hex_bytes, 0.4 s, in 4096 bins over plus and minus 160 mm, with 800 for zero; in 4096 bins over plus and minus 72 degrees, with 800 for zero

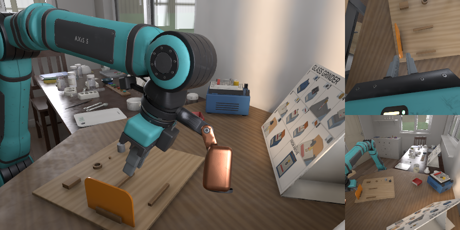R -75 263 417, -40 90 17, 42 1 91, 20. Base. Camera 414, 0 36 93, 100 0 0

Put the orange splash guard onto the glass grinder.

80A7CD8827F682C810D18800800800
